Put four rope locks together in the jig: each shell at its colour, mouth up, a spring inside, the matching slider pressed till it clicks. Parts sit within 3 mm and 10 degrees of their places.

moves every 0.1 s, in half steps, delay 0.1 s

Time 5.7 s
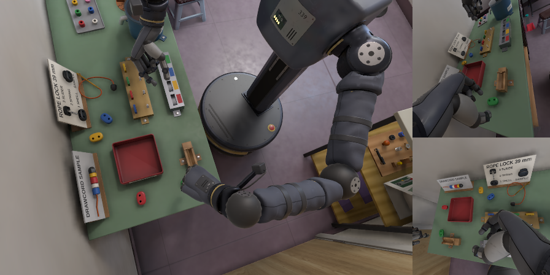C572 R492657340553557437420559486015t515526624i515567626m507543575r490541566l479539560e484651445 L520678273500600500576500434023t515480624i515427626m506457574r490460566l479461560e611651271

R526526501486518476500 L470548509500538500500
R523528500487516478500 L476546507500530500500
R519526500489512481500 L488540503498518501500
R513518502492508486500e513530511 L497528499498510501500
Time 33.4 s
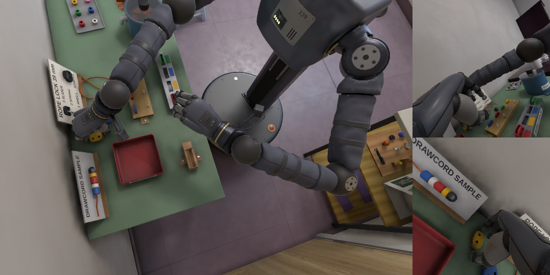C572 R442698309500600500408500462032t515515624i515579625m506544574r490540566l479539559e502643390 L507658325450567554565571473016t515475624i515432625m506456574r490460566l479461559e620664275

Rt500505500i500495500
Ri500494500
Rt500504500
Rt500504500i501494500
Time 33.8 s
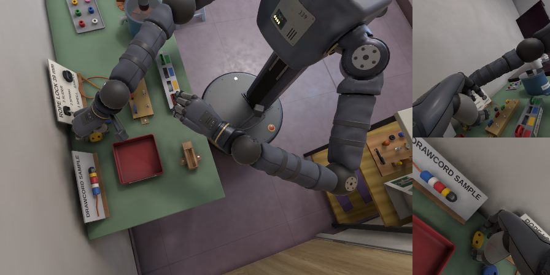C572 R442698309500600499408500462025t515520625i514576626m506544574r490540566l479539559e502643390 L507658325450567554565571473016t515475624i515432625m506456574r490460566l479461559e620664275

Rt500504500i501494500
Rt500505500i501493500
Rt500501499i500497499
Rt501505499i501492499m500500499r500501499l500500499
Rt500506498i501490498m500500497r500500497l500500497
R501502502i501491499 L497500502
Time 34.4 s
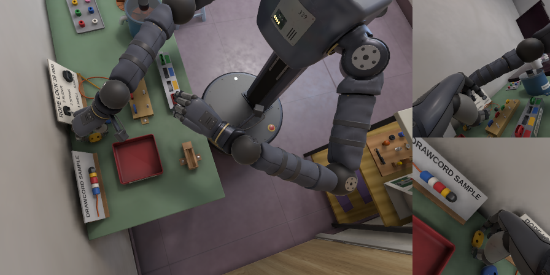C572 R442698309500600499408500462022t515522624i515574626m506544574r490540566l479539559e502643390 L507658325450567555565571473016t515475624i515432625m506456574r490460566l479461559e620664275

R503496501t500506499m500500497r500500497l501500497 L489496516
R504484502501498497500m500500497r500500497l501501498 L481494530
R509466511495494491500t501507499m500500497r500500497l501501498 L478498537e471490499
R521452523489490486500m500500497r500500497l500500498 L479504536e472492500
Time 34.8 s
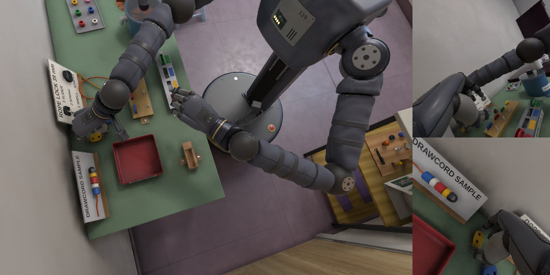C572 R443696309501600500408500461021t515522624i515573626m506544570r490540562l479539556e501642391 L505657328450567555565571473016t515475624i515432625m506456574r490460566l479461559e617664275

R538448536486488480500 L486504523e483500503
R554450547483484475500m500500497r500501498l500501498 Le494500501
R564458552482482474500
R567464553482482474500
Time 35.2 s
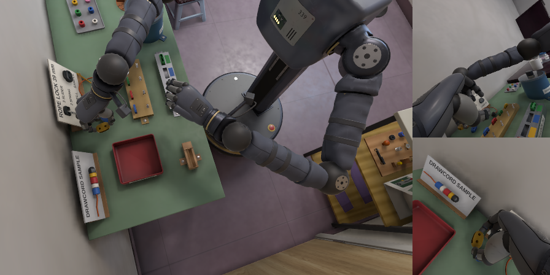C572 R451686315514598490413508452021t515522624i515573626m506544566r491540559l479540553e489642409 L502658333450567555565571473016t515475624i515432625m506456574r490460566l479461559e614663275

R565464554484482473500r499501499
R565466554484482473500
R567468553482484474500
R567468553482484474500
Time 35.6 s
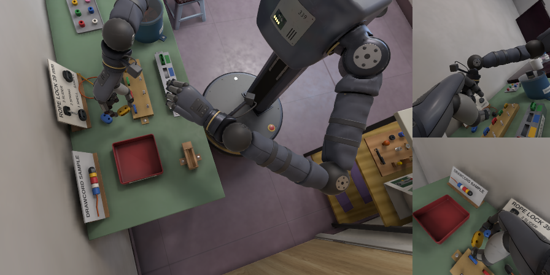C572 R466678327534592481422516440021t515522624i515573626m506544565r490541558l479541552e484645429 L502658333450567555565571473016t515475624i515432625m506456574r490460566l479461559e614663275

R567468553482482474500
R568468550484482473500
R569470545485482474500
R566472535484484477500
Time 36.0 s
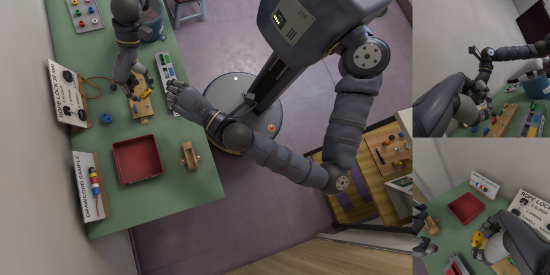C572 R481671338553581474434521428021t515522624i515573626m506544565r490541558l479541552e483649445 L502658333450567555565571473016t515475624i515432625m506456574r490460566l479461559e614663275

R551480516488488484500
R533490497495494491500
R516496492500498496500
hold
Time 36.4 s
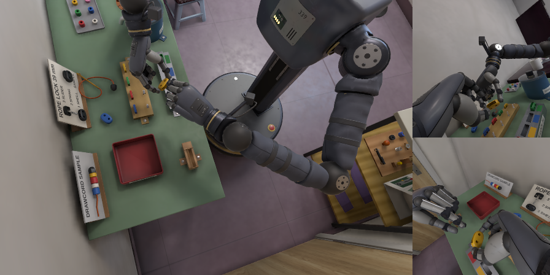C572 R493666342564572473443522421021t515522624i515573626m506544565r490541558l479541552e485652451 L502658333450567555565571473016t515475624i515432625m506456574r490460566l479461559e614663275

R502500499
hold
R500500500
hold
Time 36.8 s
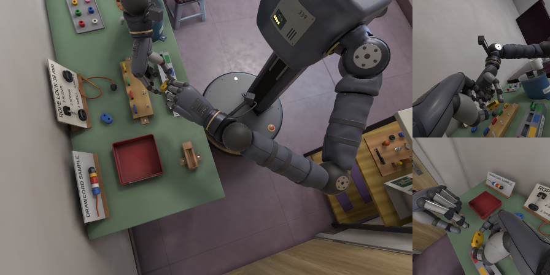C572 R494666341565571473443523421021t515522624i515573626m506544565r490541558l479541552e484652450 L502658333450567554565571473016t515475624i515432625m506456574r490460566l479461559e614663275

L498504504503500501500t500499500i500502500
L492512510t501494499i501507498m500500498r500500498l500500499
L488520514503498501500t500499500i500502500m499500500r500499500l501500500
L484524519504498502500t500496499i500505499m500500499r500500499l500500499
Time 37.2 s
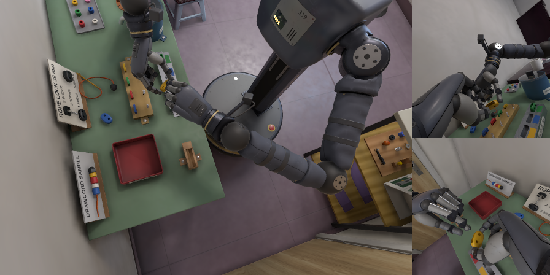C572 R494666341565571473443523421021t515522624i515573626m506544565r490541558l479541552e484652450 L501659334449566555565572474011t515472624i516436625m507456573r490460565l479461559e613664276

L483524522t500501500i500499500m500500501r500500501l500500501
L484520516t500496499i500504499m500500499r500500499l500500499
L490514511t500502501i500497501m500500501r500500501l500500501
L496506505i499497501
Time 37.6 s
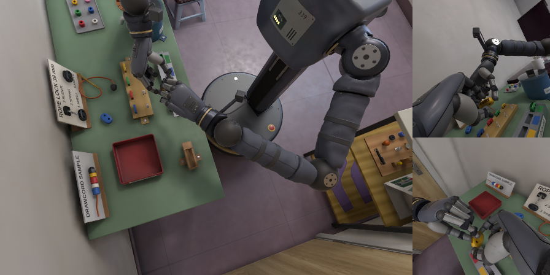C572 R494666341565571473443523421021t515522624i515573626m506544565r490541558l479541552e484652450 L497664338448565556564572475008t515470623i516438624m506457573r490460565l479461559e610668278

hold
hold
Lt500496500i500504500
L500500500500498500500t500495500i500505500
Lt500495500i501505500
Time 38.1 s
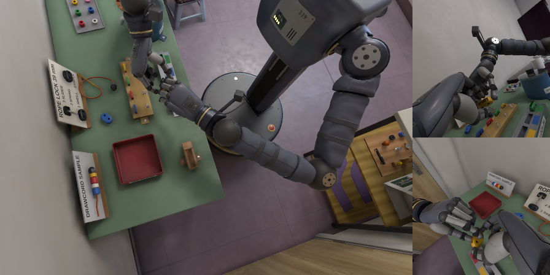C572 R494666341565571473443523421021t515522624i515573626m506544565r490541558l479541552e484652450 L497665339448565556564572476010t515471624i515436626m506457574r490460566l478461560e609668279

Lt500496500i501505500
Lt500496500i501505500
Lt500496500i500505500
Lt500498499i500503499
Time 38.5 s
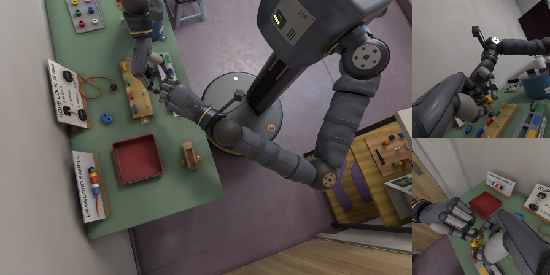C572 R494666341565571473443523421021t515522624i515573626m506544565r490541558l479541552e484652450 L497665339448565556565573476003t515467625i516441626m506457574r490460566l478461560e609668278

Lt501494498i501507497m500500498r500500498l501500499
Lt501490497i502511496m500500497r500500497l501500497
Lt501489496m500500497
Rt501506499i501495499r500501500 Lt501488496i502511496m500500497r500500497l501500497
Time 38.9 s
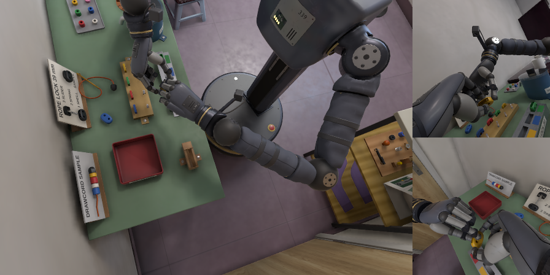C572 R494666341565571473443523421021t515522624i515572626m506544565r490541558l479541552e484652450 L497665339448565556565573476002t515466624i516442625m506456572r490460564l479461558e609668278

Rt500502500i500498500 Lm500500497r500500497
Rt500499500i500501500r500499500 Lt501489497m500500497r500500497l501500498
R498500501t500498500i500502500r500499500 L502498499m500500497r500500497l500500498
R498502501500498500500t500497500i500503500 L503498501
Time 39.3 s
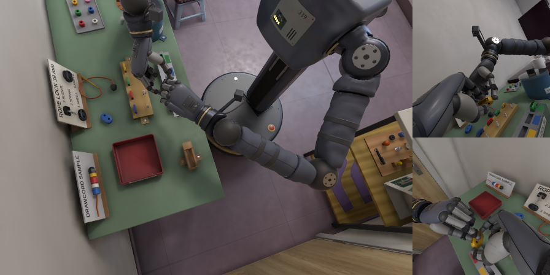C572 R494666341565571473443523421023t515520624i515574626m506544565r490541558l479541552e484652450 L497665339448565556565572476002t515466624i516442625m507456568r490460561l479461555e609668278

R494502506t500496500i500504500 L505502504497494495500m500500497r500499497l500500498
R488502512t500495500i500505500m500499504r500500503l500500502 L507506508495490487500
R476500519i500503500m500500506r500500504l500499503 L506506510493488485500m500500497l500499498e497450479
R467500522501500502500t500499500m500500506 L502508515492486484500e491488496
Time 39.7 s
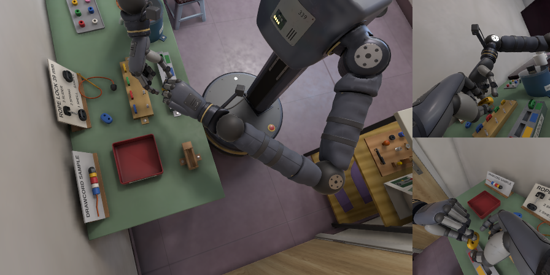C572 R492666343565571474444523421030t515516624i515578626m506543567r490541559l478541553e485652451 L498666339449569551570568477002t515466624i516442625m507456565r491459558l479461553e610662276

R462498523500500504500m500500505r500500502 L499512517492482484500m500499498r499499499l500499499
R451504508504500514500r500500502l500500502 L497514518490478480500
R439512492510498524500m500500502r500500502 L498516520490476476500
R440520478511498531500r500500502 L498518520489474474500r500499499l500499499
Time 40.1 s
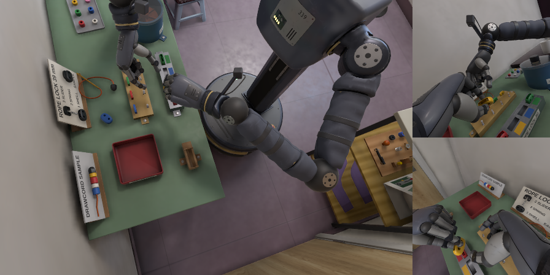C572 R481667346560577476442520421031t515515624i515579626m506543573r490541563l478540556e484651453 L498669343454579539582555484002t515466624i516442625m507455563r490458557l478460552e606664277

R441526468511498531500r500500502l500500502 L496520521488474472500
R443530464511498531500m500500501r500500502 L497518523486474473500
R446530460512498532500 L498518524487474475500
R447530459512498532500 L500520523489474474500
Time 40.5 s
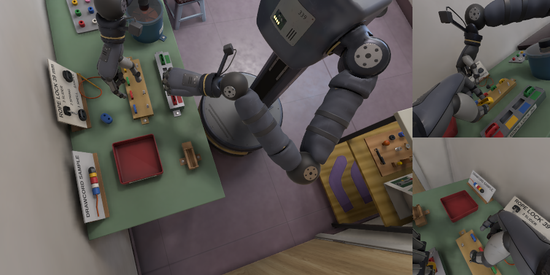C572 R468674340541590485440514421031t515515624i515579626m506543574r490541565l478540558e483648443 L498674347465591523593537498002t515466624i516442625m507455563r490458556l478459551e595666282

R449532458511498533500l501499501 L499522522488474472500
R449534458510498532500 L496522521486476473500
R450536460510498532500 L496522521486476473500
R454540462510498532500 L498524520488474472500e438472537
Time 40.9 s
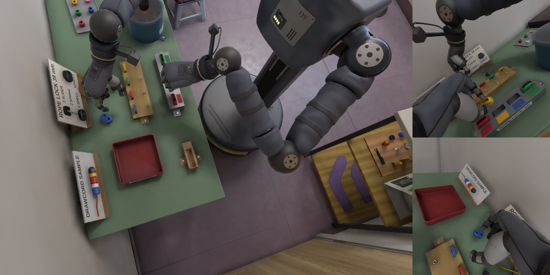C572 R455681331519598494439507421031t515515624i515579626m506543574r490541566l479539559e484646431 L498679352480598510597518514002t515466624i516442625m507455563r490458556l478459551e581665290

R461544465511498531500 L497526518489476474500e443468537
R477540477508500521500 L497526511490482480500
R492534491502500511500 L499526505493488485500
R499520498 L499518503496494493500
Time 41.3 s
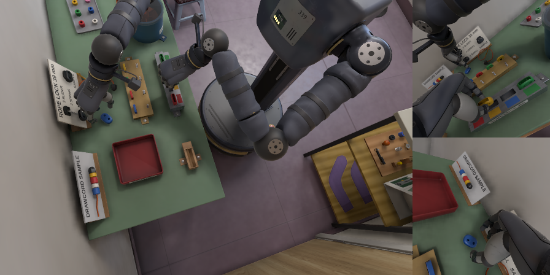C572 R447690325501600501439501421031t515515624i515579626m506543574r490541566l479539559e486646421 L498685354497600500596503529002t515466624i516442625m507455563r490458556l478459551e570660298

hold
hold
hold
R502514499t500503500i500496500 L500502500500498500500
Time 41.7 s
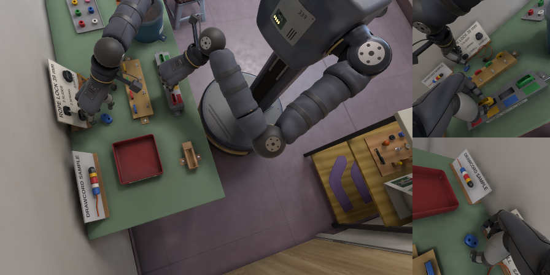C572 R447692325500600500439500420031t515515624i515579626m506543574r490541566l479539559e486647421 L498686355499600499595502530002t515466624i516442625m507455563r490458556l478459551e569660299

R501526502500498500500m500500499 L500504500498496501500
R501530502t500508499i501492499m500500497r500500498l500500498 L500510500499496503500
R500526500t499501500i500498500m500501500r500500501l500500501 L500512500499496503500
R502516499t500504500i500494499m500500499r500500499l500500499 L500516500
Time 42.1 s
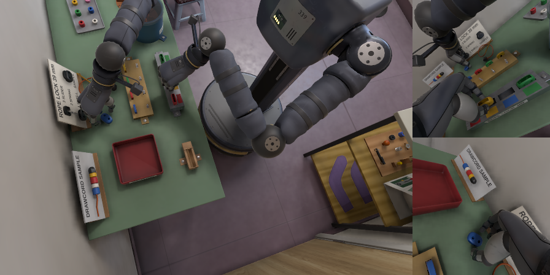C572 R447697325500600500440500420023t515520624i516573625m506543573r490541565l479539558e486649421 L498688355497600498594503533002t515466624i516442625m507455563r490458556l478459551e569661300

Rt500499500i500501500m500500502r500500501l500500501 L501516502
Ri500502500 L500510500
Rt500499500
hold
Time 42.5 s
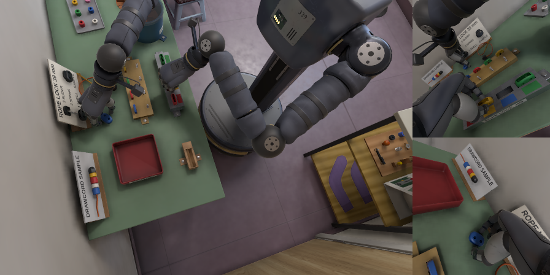C572 R447698325500600500440500420022t515520624i515572625m506543574r490541566l479539559e487650421 L498690355497600498594503533002t515466624i516442625m507455563r490458556l478459551e569663300

hold
Rt500504500i500497500 Lt501494498i501505498
Lt500501500i500501500
R498504501t500504500 Lt500502500i500499500
Rt500504500i500496500 Lt500503500i500498500
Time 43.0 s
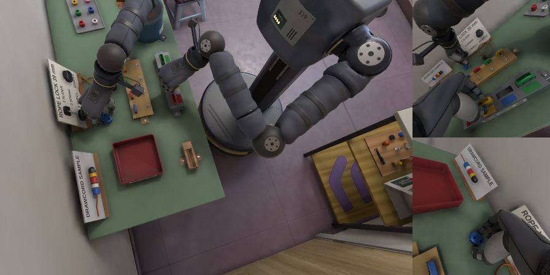C572 R447698325500600500440500420020t515522624i515572625m506543574r490541566l479539559e487650421 L498690355497600498594503533003t515466624i516441625m507455563r490458556l478459551e569663300

Lt500503500i499496500
Rt500504500i500496500 Lt500507500i499492500m500500502r500501502l500501501
Rt500503500i500495500 Lt500505500m500500504r500503503l501502505
Rt500503500 Lm500501504r500501506l500501504
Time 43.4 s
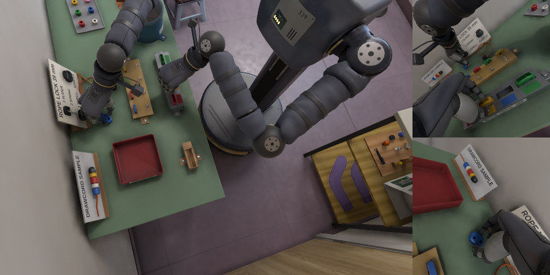C572 R447698325500600500440500420015t515526624i515570625m506543574r490541566l479539559e487650421 L498690355497600498594503533010t515471624i516437625m507455563r490458556l478459551e569663300

Rt500503500i500494500 Lt500501500i500498500m500501507r500501504l500501503
Rt499503500i500494500 Lm500500504r500500503l501501504
Rt499504500i500496499 Lm499499504r500500502l501501504
Rt500502499i501494498m500500499 Lm499500502r500500502
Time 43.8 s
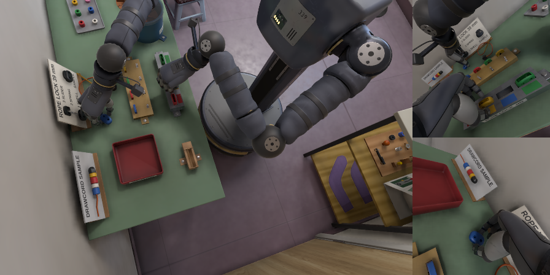C572 R447698325500600499440499420011t515529624i515568626m506543574r490541566l479539559e487650421 L498690355497600498594503533015t515474624i515432625m507456570r490460562l479461557e569663300

Rt501506498i501491497m500500497r500500497l501500498 Lm500500502r500500502
Lm500500502r500500502l500500501
R501498502i501493499m500500497r500500497l501500497 Lm500500502r500500502
R501490502501500497500m500500497r500500497
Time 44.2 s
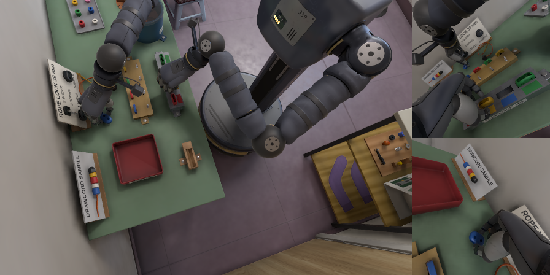C572 R447698325500600500440500420010t515530624i515566625m506544572r490541564l479539558e487650421 L498690355497600498594503533016t515474624i516432625m506456573r490460565l479461559e569663300

R505472504499500491500m500500497l500500498 L500498500
R513454511499502479500m500500497r500500497l500500498
R527450519499504471500 L501492502
R539454526497504467500m500500497r500501498l500501498 L501484502
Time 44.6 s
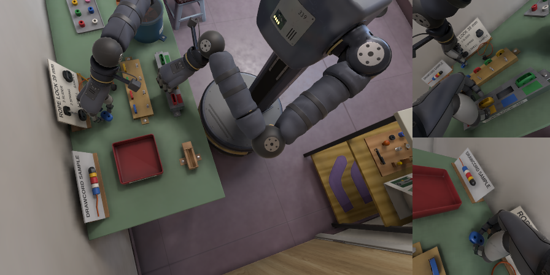C572 R449692326508600500440504420010t515530624i515566626m506544568r490540561l479539555e486647422 L498690354497600498594503533015t515474624i516432625m506456574r490460566l478461559e569663300

R544458530497504464500 L500470500497502502500
R547462532496504463500 L502454499491506508500
R550466533496506463500t501506499m500501498r499501498l500501499 L506444499485510514500
R553470534497504464500 L510442497482514520500e499462482
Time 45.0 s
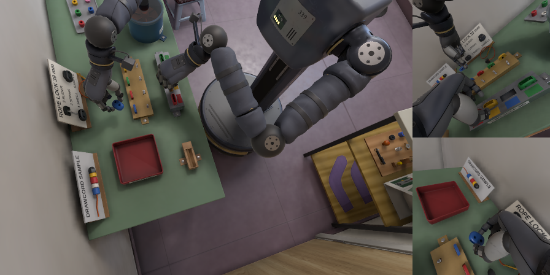C572 R459683332533594496440518422010t515530624i515566626m507544566r490541559l479540553e484646428 L498684354494600495595507531015t515474624i516432625m506456574r490460566l478461559e568660300

R553470534497504464500 L512442493478516522500
R552472532497504464500e501518532 L513442490478514522500
R552472532497504464500 L511442491478514522500
R552472532497504464500 L511444491477516523500
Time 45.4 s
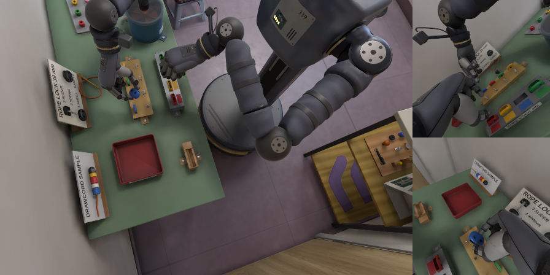C572 R473675340560580491445533424010t515530624i515566626m507545564r490542557l478541552e484649438 L500669352475595480594529516015t515474624i516432625m506456574r490460566l478461559e569650294

R553472529497504464500 L513444490477516523500
R558472526496504463500 L513444487477516523500
R551476516498504469500 L508454486480514521500
R538484501500502481500 L502470487486510515500
